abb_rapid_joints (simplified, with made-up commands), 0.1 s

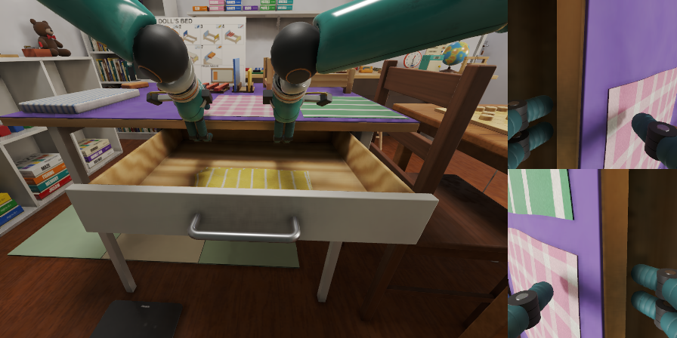R joints 102 39 -85 87 26 -67 -88, 697 -37 773, 79 0 -62, -62 -1 -79, 61, tips 0 -40 146, 12 38 147, -12 39 146. L joints 120 51 -117 96 -153 50 114, 699 153 772, 79 1 -62, 62 1 79, 61, tips 0 40 145, 12 -39 147, -12 -39 147. Torso joints 369. Base. Head 3 29. Camera 184 4 918, 88 4 -48, 5 -100 0
T_ROB_R: MoveAbsJ [102.2,38.5,-85.4,87.4,25.9,-66.9,-87.9], v10, fine, tool0;
T_ROB_R: g_MoveTo 61.0;
T_ROB_R: Set_thumb [0.0,-39.6,145.6];
T_ROB_R: Set_index [11.5,38.3,146.9];
T_ROB_R: Set_middle [-11.5,38.6,146.5];
T_ROB_L: MoveAbsJ [120.0,51.4,-117.5,96.0,-152.6,49.9,114.3], v10, fine, tool0;
T_ROB_L: g_MoveTo 61.3;
T_ROB_L: Set_thumb [0.0,39.8,145.3];
T_ROB_L: Set_index [11.5,-38.5,146.6];
T_ROB_L: Set_middle [-11.5,-38.7,146.6];
Set_torso [369.0];
Set_base [0.0,0.0,0.0];
Set_head [2.9,28.7];

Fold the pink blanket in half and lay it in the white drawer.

T_ROB_R: MoveAbsJ [102.0,38.1,-85.4,86.3,25.7,-66.1,-88.1], v50, fine, tool0;
T_ROB_R: g_MoveTo 61.5;
T_ROB_R: Set_thumb [0.0,-39.9,145.6];
T_ROB_R: Set_index [11.5,38.6,146.9];
T_ROB_R: Set_middle [-11.5,38.9,146.5];
T_ROB_L: MoveAbsJ [120.3,50.6,-118.4,94.9,-152.7,49.1,115.0], v50, fine, tool0;
T_ROB_L: g_MoveTo 61.6;
T_ROB_L: Set_thumb [0.0,40.0,145.3];
T_ROB_L: Set_index [11.5,-38.8,146.6];
Set_torso [368.1];
Set_base [0.0,-0.1,0.0];
Set_head [2.9,28.5];
